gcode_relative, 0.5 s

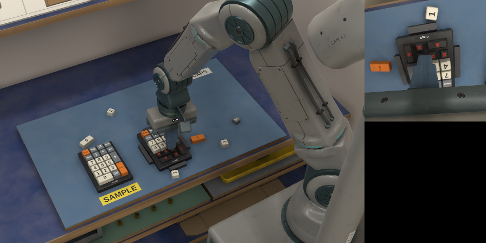R 433 154 63, 1 0 -100, 11 99 0, 0. Camera -367 642 1104, 58 -38 -72, -52 -85 3

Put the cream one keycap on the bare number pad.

G91 G1 X-52.1 Y20.1 Z-6.8 A0.0 B0.0 C-10.4 S28.0
